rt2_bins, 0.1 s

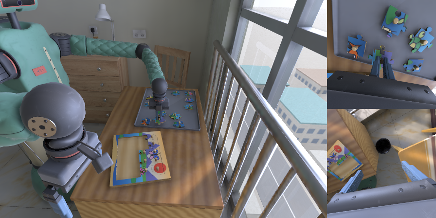R 828 -595 325, 0 0 -100, 0 -100 0, 110. L 812 50 49, 0 0 -100, 97 26 0, 10. Base. Camera 1053 -779 702, -21 80 -56, 96 26 2

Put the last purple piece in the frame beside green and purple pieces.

0 128 128 128 128 128 128 0 126 111 133 128 128 130 254 128 128 128
